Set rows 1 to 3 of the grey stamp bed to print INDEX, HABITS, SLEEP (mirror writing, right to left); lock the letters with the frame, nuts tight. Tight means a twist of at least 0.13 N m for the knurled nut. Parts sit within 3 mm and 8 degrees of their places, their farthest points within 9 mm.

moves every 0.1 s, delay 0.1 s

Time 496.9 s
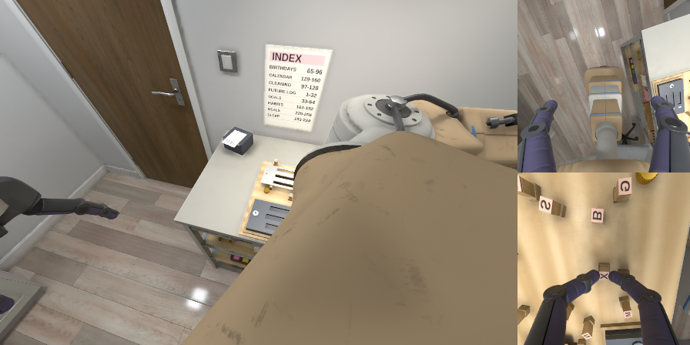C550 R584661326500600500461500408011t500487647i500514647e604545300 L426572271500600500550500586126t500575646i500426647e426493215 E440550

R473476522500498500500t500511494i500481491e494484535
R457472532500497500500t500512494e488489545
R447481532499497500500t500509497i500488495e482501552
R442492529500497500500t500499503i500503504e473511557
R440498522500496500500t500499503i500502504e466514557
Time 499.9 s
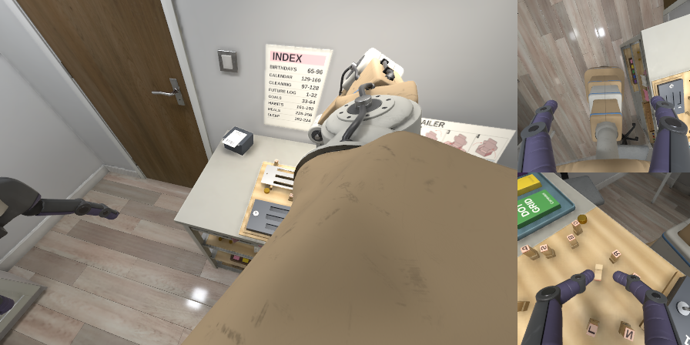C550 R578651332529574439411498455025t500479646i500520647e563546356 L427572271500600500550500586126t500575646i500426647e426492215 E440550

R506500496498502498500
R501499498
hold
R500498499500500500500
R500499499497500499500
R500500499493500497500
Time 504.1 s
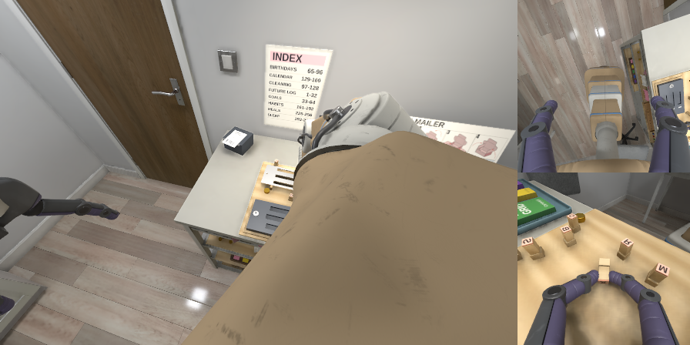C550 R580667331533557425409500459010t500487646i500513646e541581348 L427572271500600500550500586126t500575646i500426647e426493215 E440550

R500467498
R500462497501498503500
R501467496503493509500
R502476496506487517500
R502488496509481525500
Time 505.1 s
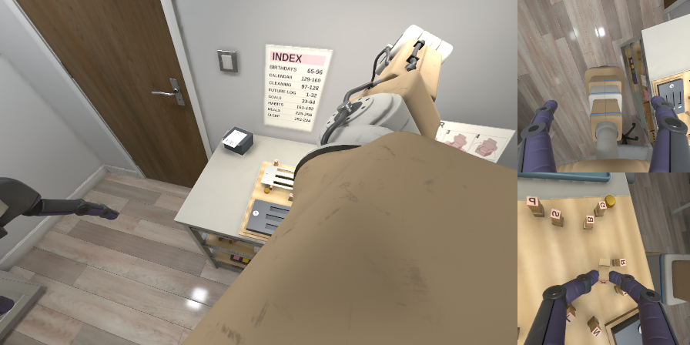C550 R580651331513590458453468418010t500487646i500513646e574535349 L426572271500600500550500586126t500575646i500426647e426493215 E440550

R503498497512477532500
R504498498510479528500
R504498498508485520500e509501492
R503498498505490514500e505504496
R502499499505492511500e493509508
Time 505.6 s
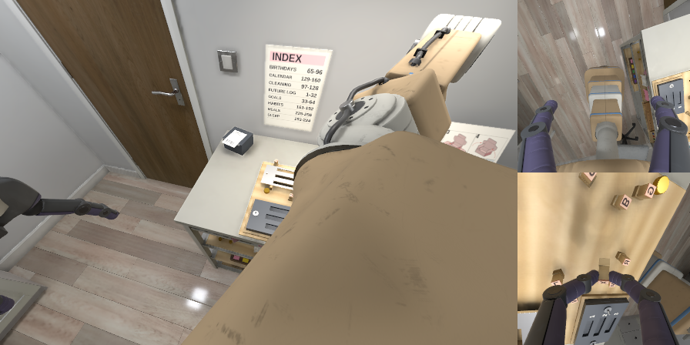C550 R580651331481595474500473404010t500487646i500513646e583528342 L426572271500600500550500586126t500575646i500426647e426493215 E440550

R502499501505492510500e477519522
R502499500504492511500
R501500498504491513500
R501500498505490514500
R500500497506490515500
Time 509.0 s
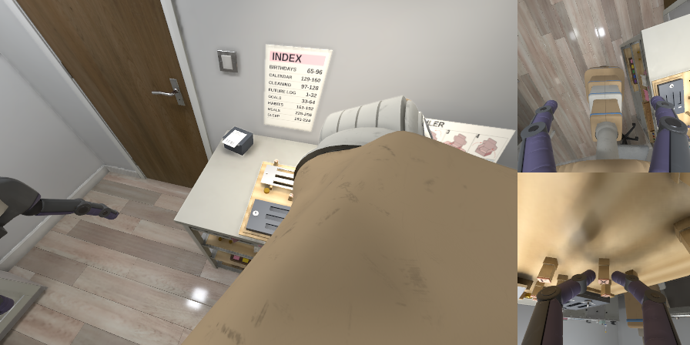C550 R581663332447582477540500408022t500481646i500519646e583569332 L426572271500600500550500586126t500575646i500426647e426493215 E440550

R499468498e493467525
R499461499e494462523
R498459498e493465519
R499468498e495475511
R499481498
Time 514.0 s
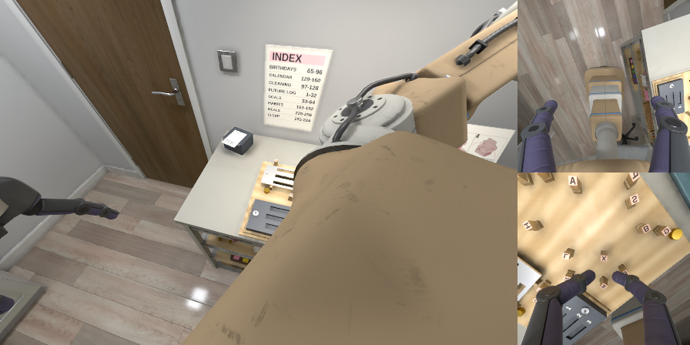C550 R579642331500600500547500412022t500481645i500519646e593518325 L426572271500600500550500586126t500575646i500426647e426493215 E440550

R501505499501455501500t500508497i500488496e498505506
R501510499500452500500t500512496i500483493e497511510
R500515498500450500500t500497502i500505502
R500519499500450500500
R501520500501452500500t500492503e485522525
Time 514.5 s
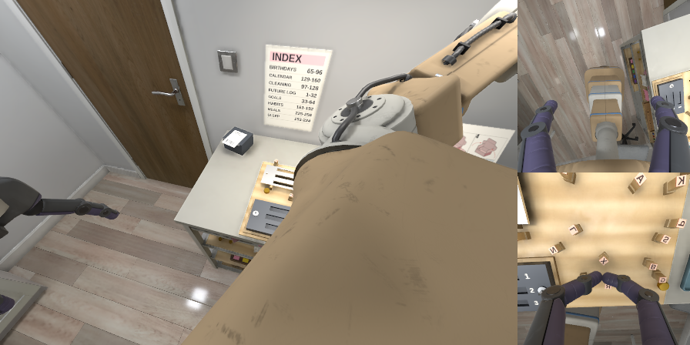C550 R579647331500600500597500475000t500489643i500506642e591522330 L426572271500600500550500586126t500575646i500426647e426493215 E440550

R501519499501458500500e471521538
R500514498500471500500e470521534
R500509497500484500500e483515518
R500503498501493500500e494508506
hold
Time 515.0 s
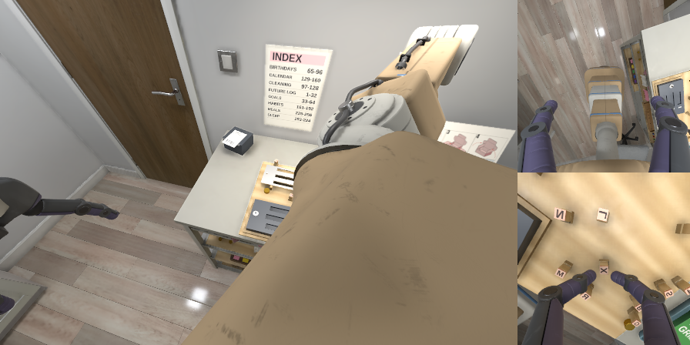C550 R580657331500600500592500539020t500481646i500518646e580532345 L426572271500600500550500586126t500575646i500426647e426493215 E440550

hold
hold
R500502499
R501505499
R501508499
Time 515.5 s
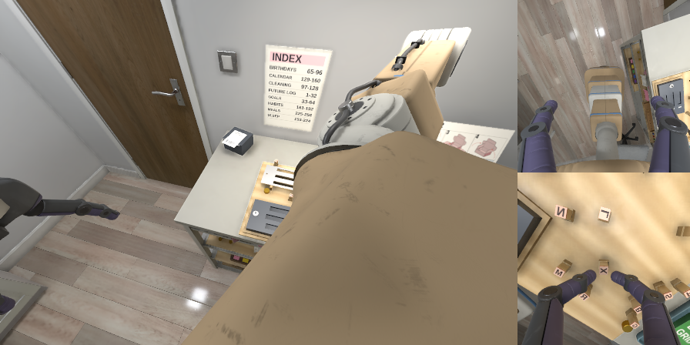C550 R579658331500600500591500540020t500481646i500518646e578534347 L426572271500600500550500586126t500575646i500426647e425493215 E440550

R500509499
R500507498
R501504498
R500502498500500500500
hold
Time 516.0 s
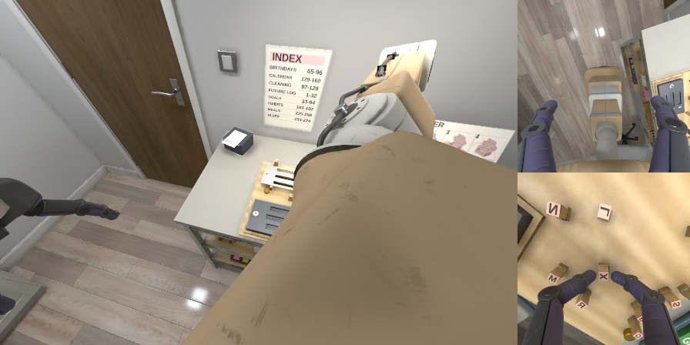C550 R579662331500600500591500540020t500481646i500518646e574540350 L426572271500600500550500586126t500575646i500426647e425493215 E440550

hold
hold
Rt500505500i500496500
R500499499
Rt500505500i500496500
R500498499500501500500t500505500i500495500
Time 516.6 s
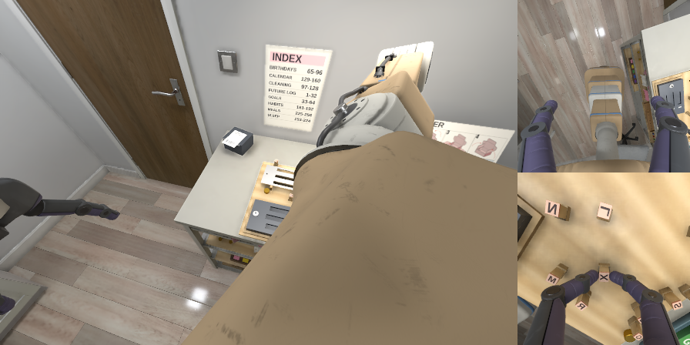C550 R579663331500600500591500540013t500486646i500515647e573540350 L426572271500600500550500586126t500575646i500426647e425493215 E440550

R495491502500506500500t500501500i500499500e504489498 Le502501501
R488483508500513500500t500505498i500492497e507478494
R473476517500529500500t500509495i500484493e507470493
R457473524500543500500t500512494i500481491e505471493
R449480526500552500500e501487497
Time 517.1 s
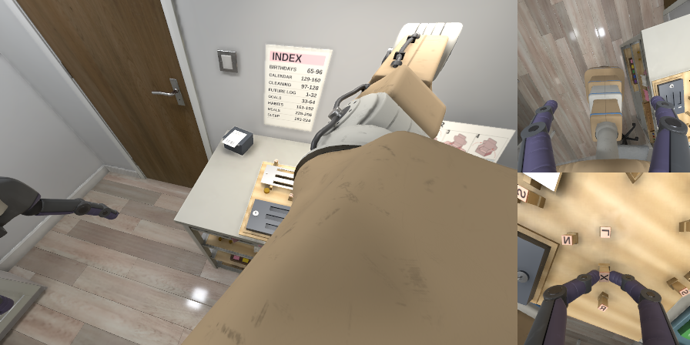C550 R568653338500600500600500500009t500488645i500513646e576528347 L426572271500600500550500586126t500575646i500426647e425493215 E440550

R446492522500555500500t500512495i500481492e496506504
R444499515500557500500e490519510
R443500509500557500500
R443502501500556500500
R441503494500557500500
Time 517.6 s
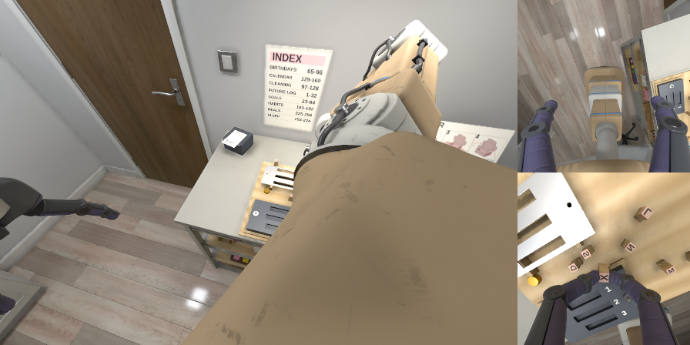C550 R537653346500600500550500414009t500488645i500513646e570537352 L427572271500600500551500586126t500575646i500426647e426493215 E440550

R443504488500555499500
R449503485500549499500
R463502487500536500500
R480501491500521500500
R492500495500510500500
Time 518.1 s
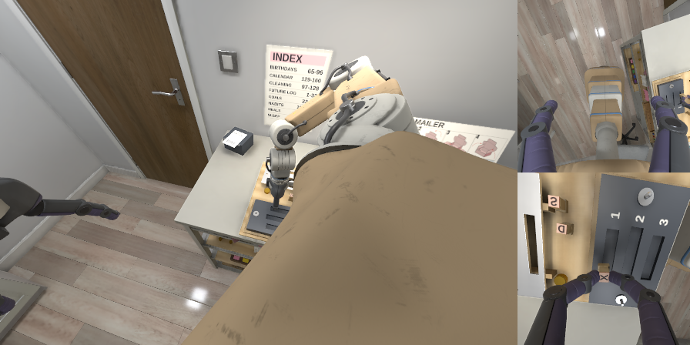C550 R515655341500600500479500402009t500488645i500513646e556551358 L427572271500600500550500586126t500575646i500426647e426493215 E440550

hold
hold
hold
R499500499499499500500
R499501499498499501500
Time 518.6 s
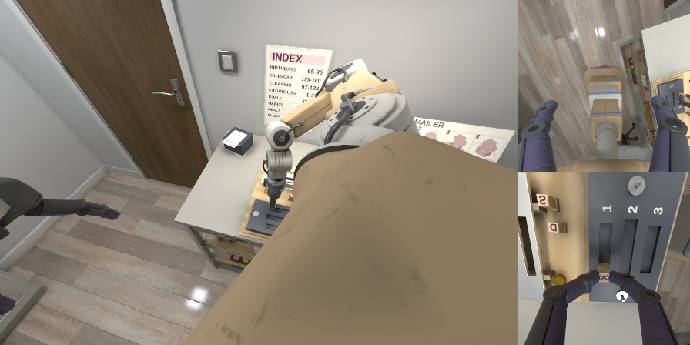C550 R513655341500600499475499403009t500488645i500513646e554552358 L427572271500600500550500586126t500575646i500426647e426493215 E440550

R500502499
R501504499499500500500
R500505499
R499504498
R499502498
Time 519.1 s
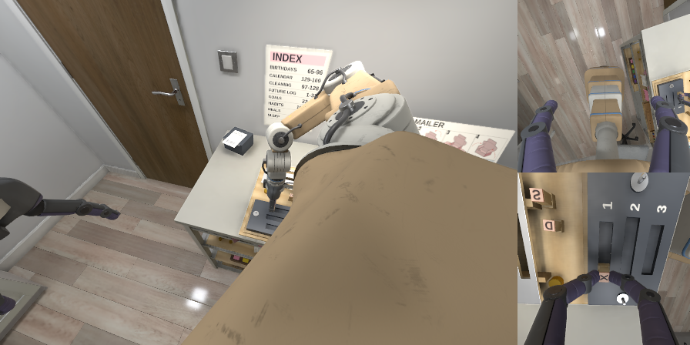C550 R513658341499600497475497403009t500488645i500513646e553553358 L427572271500600500550500586126t500575646i500426647e426493215 E440550

R499501499
hold
hold
Rt500506498i500490496
Rt500501500i500499500
Rt500498500i500502500
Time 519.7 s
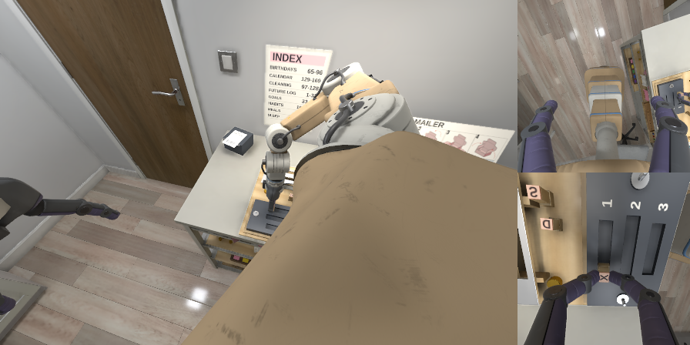C550 R513658341500600497475497403009t500487646i500513646e553554358 L427572271500600500550500586126t500575646i500426647e426493215 E440550

Rt500496500i500504500
hold
hold
Rt500498500
Ri500501500
R500496499
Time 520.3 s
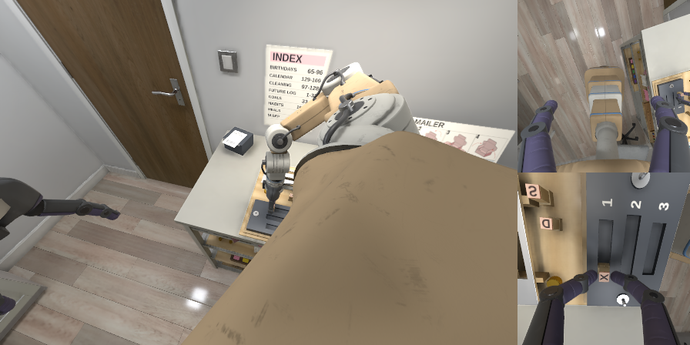C550 R513659341499600497475497403018t500483646i500517646e553554358 L427572271500600500550500586126t500575646i500426647e426493215 E440550

R500491499t500499500i500501500
R503488500500502500500
R507489501500504500500
R518492505500512500500
R535496511501524499500
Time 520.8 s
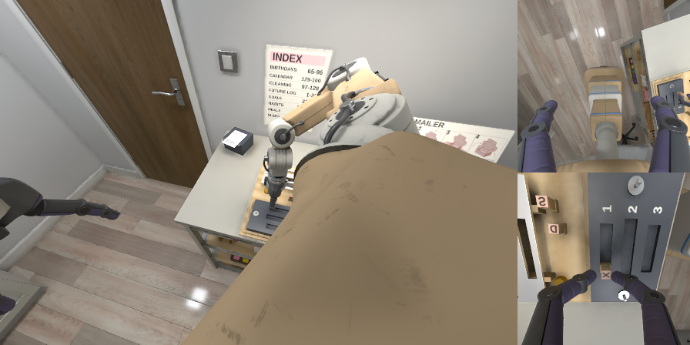C550 R517654342499600497466497406020t500482646i500518646e557550357 L427572271500600500550500586126t500575646i500426647e426493215 E440550

R547499516501532499500
R554499519500537499500
R557498520500538499500
R556498520501538500500
R556498521501539500500e518480488
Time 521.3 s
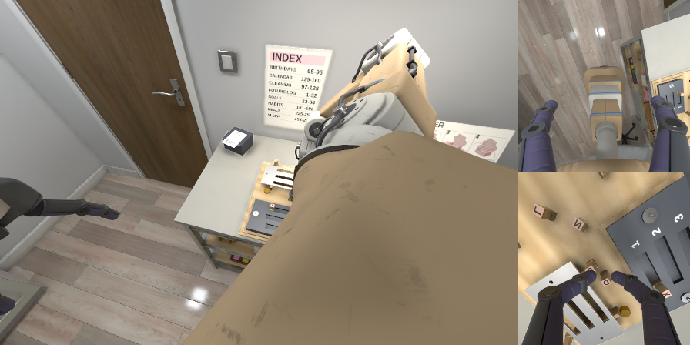C550 R545655353500600498414499449020t500481646i500518646e571535352 L427572271500600500550500586126t500575646i500426647e426493215 E440550

R556498520501538500500e515486489
R558499520501539499500
R557500520500539499500
R557501520500539500500
R557502521501539500500
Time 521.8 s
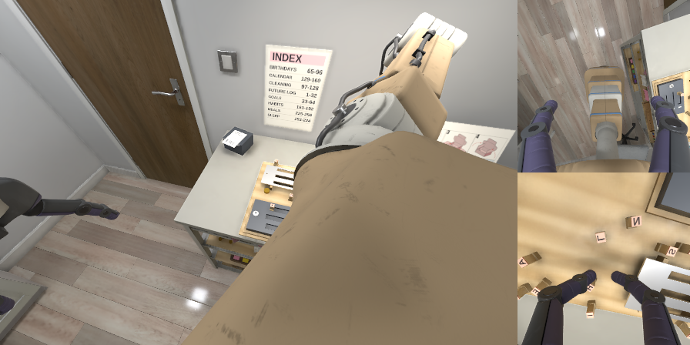C550 R573655364500600499401500513020t500481646i500518646e576530348 L426572271500600500550500586126t500575646i500426647e426493215 E440550

R556503520501538499500
R552503518501536499500
R541502515502529499500
R526500509501518499500
R511499503501508500500
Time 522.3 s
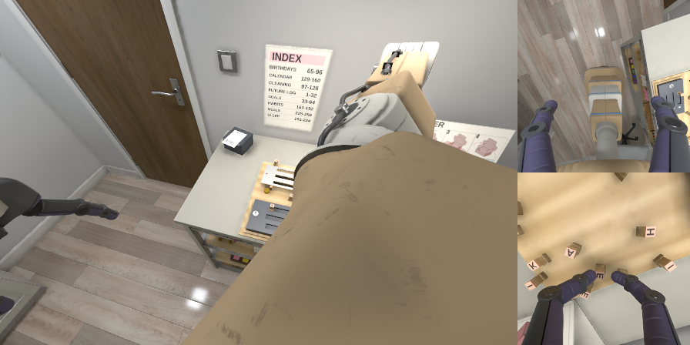C550 R599657374500600500427500568020t500481646i500518646e573539350 L426572271500600500550500586126t500575646i500426647e425493215 E440550

R503498499501503500500
hold
hold
hold
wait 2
R499497498
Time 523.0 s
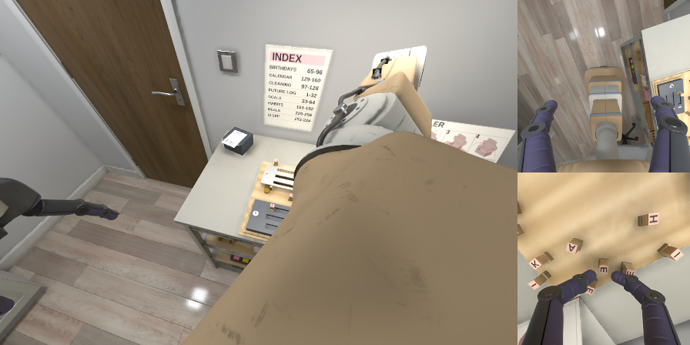C550 R601657374500600500430500572020t500481646i500518646e572542351 L426572271500600500550500586126t500575646i500426647e425493215 E440550

hold
hold
hold
R499501498
R499504498
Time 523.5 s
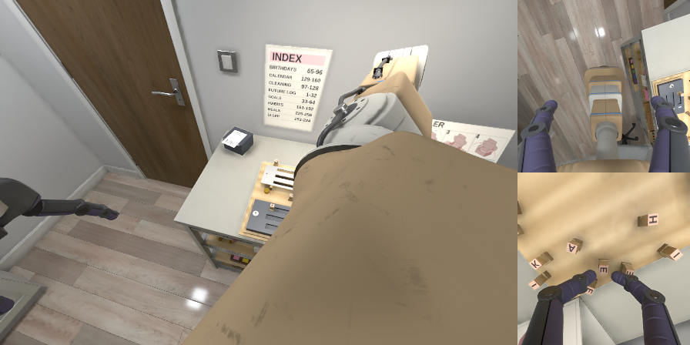C550 R601657374500600500430500572020t500481646i500518646e572542351 L426572271500600500550500586126t500575646i500426647e425493215 E440550

R499507498
R500508498
R499506498
R499503498e500507499
hold
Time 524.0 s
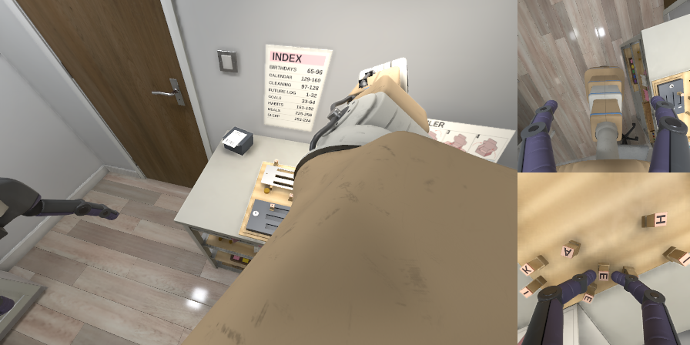C550 R601662374500600500430500572020t500481646i500518646e569549352 L426572271500600500550500586126t500575646i500426647e425493215 E440550

hold
hold
R500499499t500504500i500495500
R500500499
Rt500504500
R498497498t500504500i500495500
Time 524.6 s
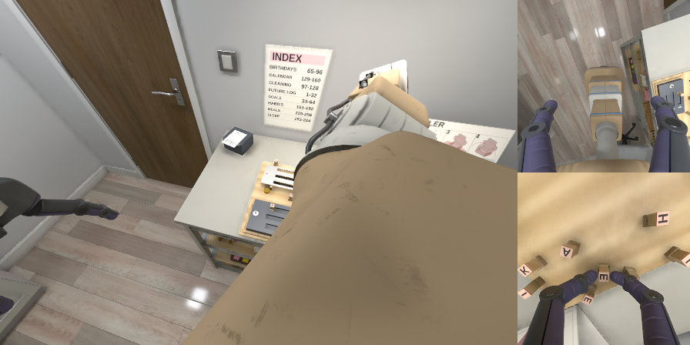C550 R601663374500600500430500572015t500484646i500515646e569550351 L426572271500600500550500586126t500575646i500426647e425493215 E440550

R494490496500496500500t500499500i500498500
R486482493500490500500t500504498i500493497
R469476485500479500500t500509496i500486493e513453494 Le503501504
R453472478500467500500t500513494i500482491
R444478476499459500500
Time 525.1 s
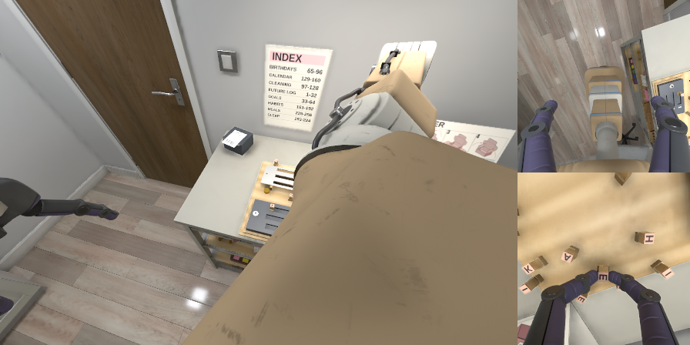C550 R594657371500600501419500559010t500486645i500512646e573536350 L426572271500600500550500586126t500575646i500426647e425493214 E440550

R440491474499456500500t500512495
R439498473499455500500
R439499473499455500500
R440500473500456500500
R440500473500456501500
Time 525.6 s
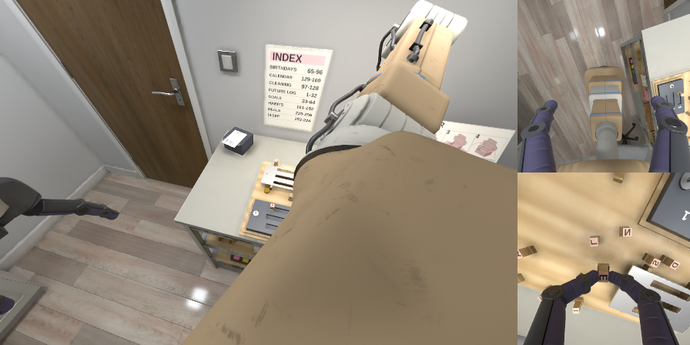C550 R562652358501600500402501483009t500487645i500512646e573526350 L426572271500600500550500586126t500575646i500426647e426493215 E440550

R440501473499456501500
R440503473499456500500
R442504475500458500500
R446504476500461500500
R460503482500471500500
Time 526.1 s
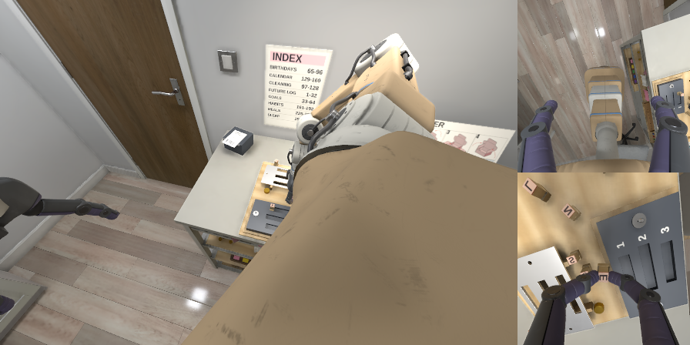C550 R529653344500600500446500416009t500487645i500512646e565542355 L427572271500600500550500586126t500575646i500426647e426493215 E440550

R479501489500484500500
R492500494500493500500
R498499497
hold
hold
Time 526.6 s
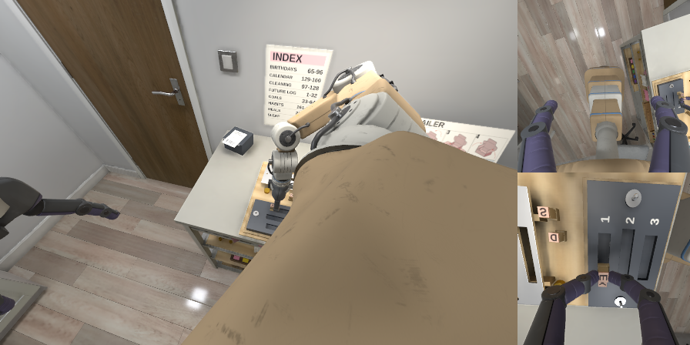C550 R517655339500600500474500403009t500487645i500512646e558553357 L427572271500600500550500586126t500575646i500426647e426493215 E440550

hold
hold
R502499499
hold
hold
hold
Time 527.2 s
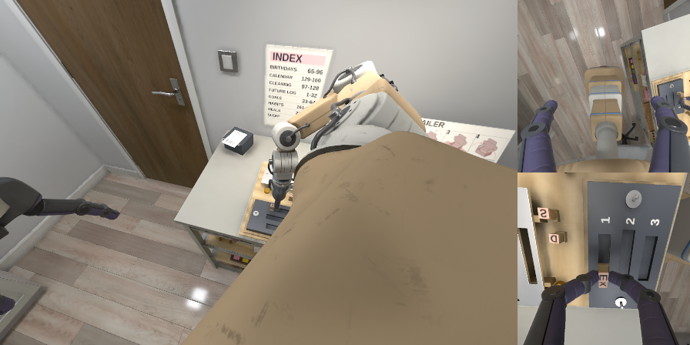C550 R517655339500600500474500404009t500487645i500512646e558553356 L427572271500600500550500586126t500575646i500426647e426493215 E440550

R500500499
R499501499500499500500
R500503499
R500504498
R500504498
R500504499
